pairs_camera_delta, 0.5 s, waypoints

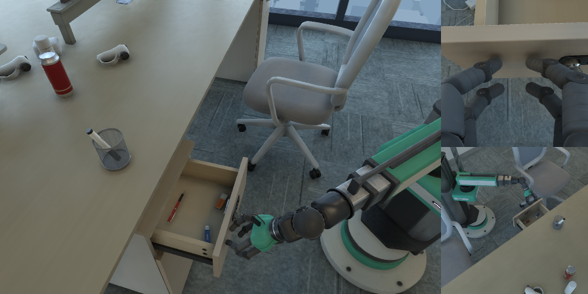R 44 265 862, -66 35 67, 28 -71 65, 27, tips 18 -22 147, 18 21 146, -18 22 147, -18 -22 146. Camera 1428, -1 -68 -74

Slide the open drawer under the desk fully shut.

position x=-123 y=-24 z=+24 rotation rx=+0.1 ry=-0.1 rz=+0.0 grip=+3 thumb thumb_x=+0 thumb_y=-1 thumb_z=+1 index index_x=+0 index_y=+3 index_z=+1 middle middle_x=+0 middle_y=-1 middle_z=+0 ring ring_x=+0 ring_y=+1 ring_z=+0
